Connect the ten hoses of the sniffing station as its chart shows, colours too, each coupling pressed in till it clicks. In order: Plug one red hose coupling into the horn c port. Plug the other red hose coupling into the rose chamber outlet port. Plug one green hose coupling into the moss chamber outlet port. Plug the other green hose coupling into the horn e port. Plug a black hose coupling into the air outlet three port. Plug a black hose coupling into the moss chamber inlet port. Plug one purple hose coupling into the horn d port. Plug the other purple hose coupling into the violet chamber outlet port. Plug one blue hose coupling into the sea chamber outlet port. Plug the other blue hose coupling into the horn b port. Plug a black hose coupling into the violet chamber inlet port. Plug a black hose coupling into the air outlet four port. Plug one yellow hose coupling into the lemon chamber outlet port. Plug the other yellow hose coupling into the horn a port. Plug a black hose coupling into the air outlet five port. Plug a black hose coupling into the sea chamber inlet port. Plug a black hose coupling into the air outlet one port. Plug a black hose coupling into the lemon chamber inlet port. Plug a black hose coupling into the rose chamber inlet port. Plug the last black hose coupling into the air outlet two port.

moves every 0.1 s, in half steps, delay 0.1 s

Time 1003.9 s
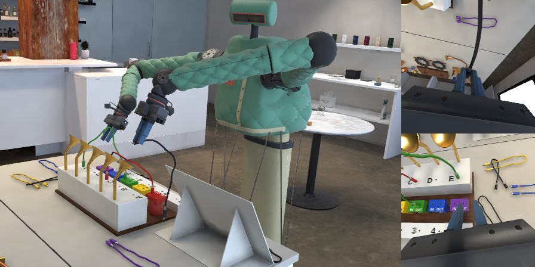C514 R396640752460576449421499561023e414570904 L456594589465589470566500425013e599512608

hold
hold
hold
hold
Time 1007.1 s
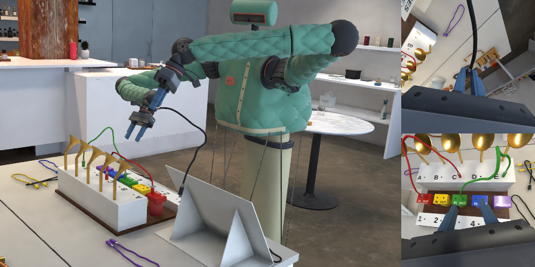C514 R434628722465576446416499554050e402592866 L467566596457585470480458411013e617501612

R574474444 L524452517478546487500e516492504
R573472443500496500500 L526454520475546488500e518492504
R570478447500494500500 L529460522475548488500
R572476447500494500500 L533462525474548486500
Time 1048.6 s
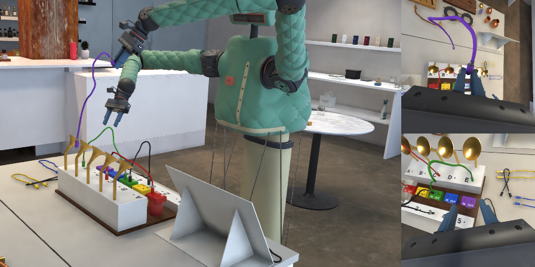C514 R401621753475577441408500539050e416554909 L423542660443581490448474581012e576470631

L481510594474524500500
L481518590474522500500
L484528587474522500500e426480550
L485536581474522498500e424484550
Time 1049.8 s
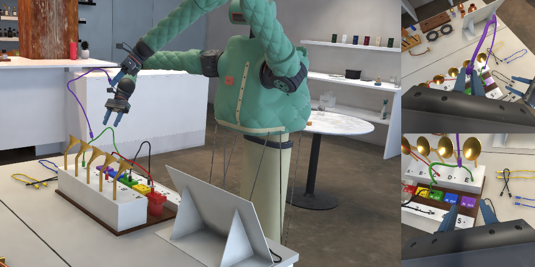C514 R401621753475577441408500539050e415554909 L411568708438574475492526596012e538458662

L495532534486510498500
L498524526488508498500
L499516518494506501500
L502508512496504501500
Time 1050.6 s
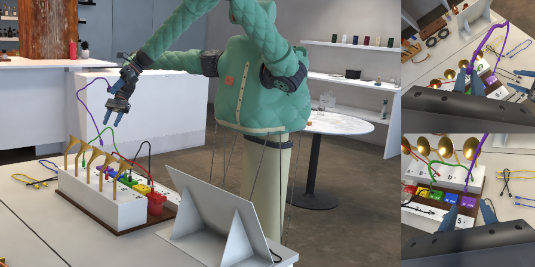C514 R401621753475577441408500539050e415554909 L410576716437572473500536593012e527460670

hold
hold
hold
hold
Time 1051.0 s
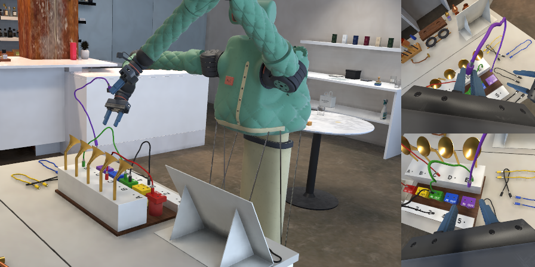C514 R401621753475577441408500539050e415554909 L410576716437572473500536593012e527460670

hold
hold
hold
hold
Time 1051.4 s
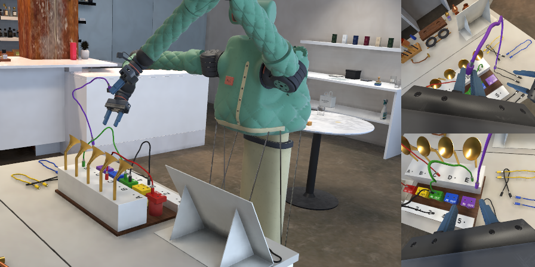C514 R401621753475577441408500539050e415554909 L410576716437572473500536593012e527460670

hold
hold
hold
hold
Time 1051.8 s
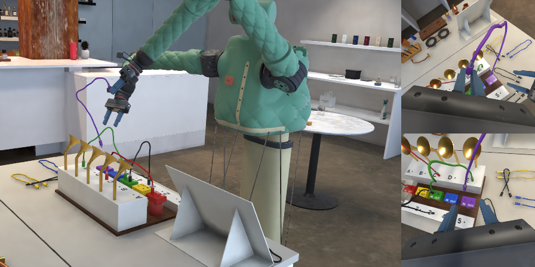C514 R401621753475577441408500539050e415554909 L410576716437572473500536593012e527460670

hold
hold
hold
hold
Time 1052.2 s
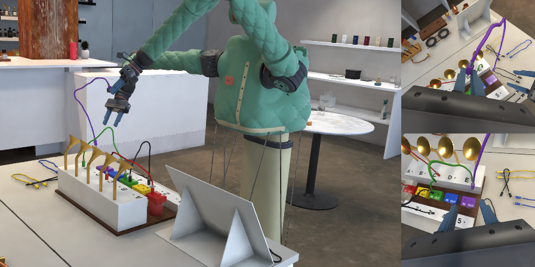C514 R401621753475577441408500539050e415554909 L410576716437572473500536593012e527460670

hold
hold
hold
hold
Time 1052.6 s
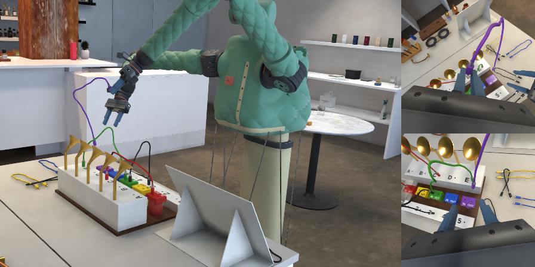C514 R401621753475577441408500539050e415554909 L410576716437572473500536593012e527460670

hold
hold
hold
hold
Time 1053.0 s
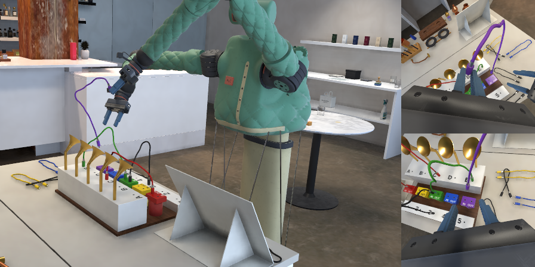C514 R401621753475577441408500539050e415554909 L410576716437572473500536593012e527460670

hold
hold
hold
hold
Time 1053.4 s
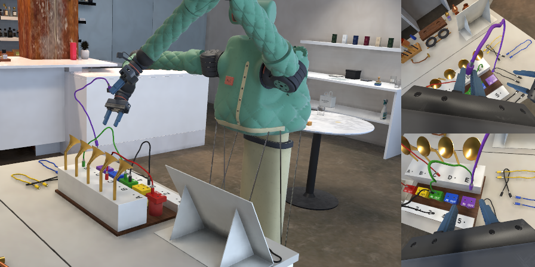C514 R401621753475577441408500539050e415554909 L410576716437572473500536593012e527460670

hold
hold
hold
hold
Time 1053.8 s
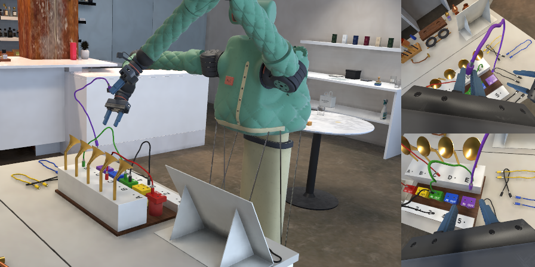C514 R401621753475577441408500539050e415554909 L410576716437572473500536593012e527460670

hold
hold
hold
R504492501
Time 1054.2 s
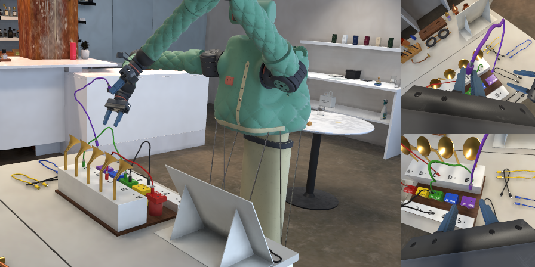C514 R401621753475577441408500539050e415554909 L410576716437572473500536593012e527460670

R506484503
R507472507
R507464511
R508458513 L504496501500500500500
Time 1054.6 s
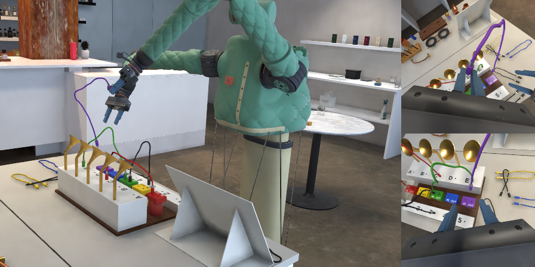C514 R402618754475577441408500539050e416554910 L410576716437572473500536593012e527460670

R511456512
R509464509
R505476505
hold
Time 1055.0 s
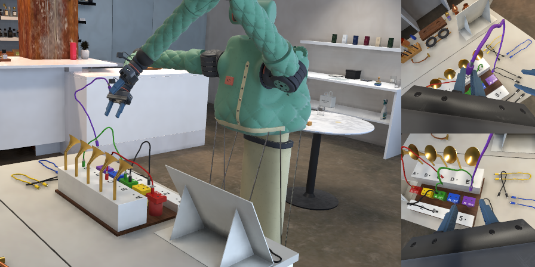C514 R403611756475577441408500539050e418552913 L410576716437573473500536593012e527460670

hold
hold
hold
R504496501
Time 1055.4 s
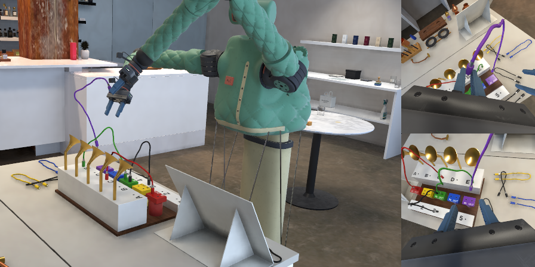C514 R403610756475577441408500539050e419551913 L410576715437573473501536593012e527460670

hold
hold
hold
hold
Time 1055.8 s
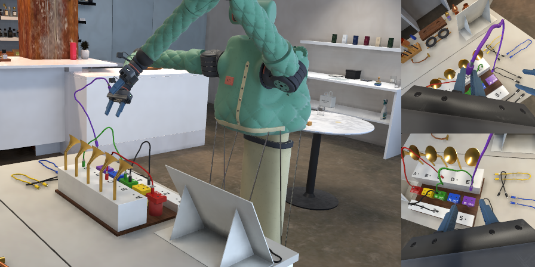C514 R403610756475577441408500539050e419551914 L410576716437573473501536593012e527460670

hold
hold
hold
hold
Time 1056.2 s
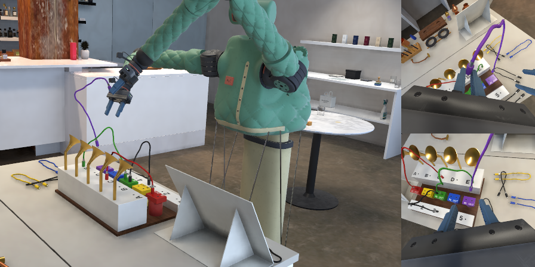C514 R403610756475577441408500539050e419551914 L410576716437573473501536593012e527460670

hold
hold
hold
hold
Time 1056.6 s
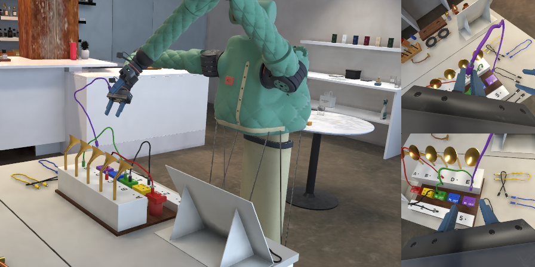C514 R403610756475577441408500539050e419551914 L410576716437573473501536593012e527460670

hold
hold
hold
L504494499
L506490499
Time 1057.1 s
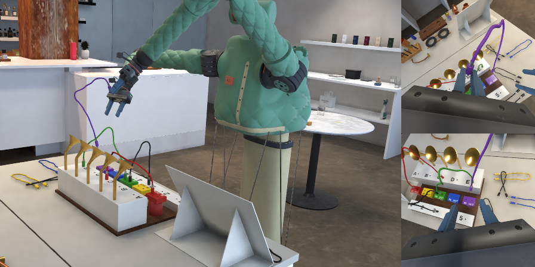C514 R403610756475577441408500539050e419551914 L410576716437573473501536593012e527460670

L510486501
L512480502
L512476502
L512476500
